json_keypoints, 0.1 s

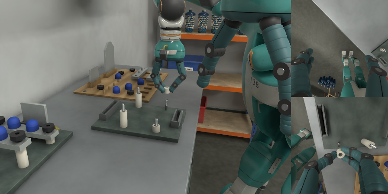R 371 -176 937, -1 -1 -100, 76 -65 0, 8, tips 0 -13 144, 12 13 146, -12 12 146. L 508 232 1076, 0 0 -100, 0 -100 0, 126, tips 0 75 145, 12 -74 147, -12 -74 147. Base. Camera 736 435 1180, -40 -84 -36, -91 42 2
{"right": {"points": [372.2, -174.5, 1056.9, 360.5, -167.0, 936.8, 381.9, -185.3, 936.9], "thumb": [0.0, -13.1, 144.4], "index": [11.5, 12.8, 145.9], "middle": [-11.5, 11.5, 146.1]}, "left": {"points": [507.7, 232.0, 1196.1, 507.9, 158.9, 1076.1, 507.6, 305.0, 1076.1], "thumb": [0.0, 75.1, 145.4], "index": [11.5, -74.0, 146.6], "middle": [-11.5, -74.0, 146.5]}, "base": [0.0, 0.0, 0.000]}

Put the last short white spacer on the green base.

{"right": {"points": [376.1, -165.0, 1046.9, 368.4, -159.5, 926.8, 383.7, -172.4, 926.9], "thumb": [0.0, -2.6, 140.3], "index": [11.5, 4.2, 142.8], "middle": [-11.5, 2.3, 143.3]}, "left": {"points": [507.6, 231.9, 1195.9, 507.7, 158.7, 1076.0, 507.5, 304.8, 1075.9]}, "base": [0.1, -0.1, 0.000]}
